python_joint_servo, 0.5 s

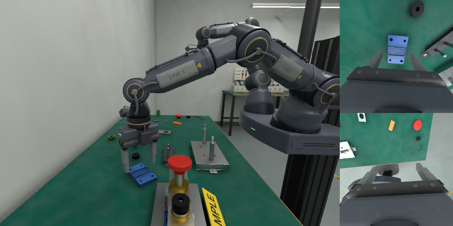R joints -2 7 12 100 -21 80 19, 391 -213 314, 0 0 -100, 0 -100 0, 110. L joints 14 64 3 45 -24 67 -54, 645 343 46, 0 0 -100, -77 -64 0, 78. Torso joints 507. Base. Camera 540 787 314, 3 -97 -23, -100 -4 1
right.servo_j([-0.039, 0.116, 0.214, 1.742, -0.370, 1.390, 0.339])
right.gripper.move(0.110)
left.servo_j([0.247, 1.122, 0.050, 0.793, -0.417, 1.175, -0.951])
left.gripper.move(0.078)
torso.move(0.507)
base.move(0.000, 0.000, 0.000)

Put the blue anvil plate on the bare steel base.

left.servo_j([0.259, 1.162, 0.045, 0.801, -0.421, 1.126, -0.945])
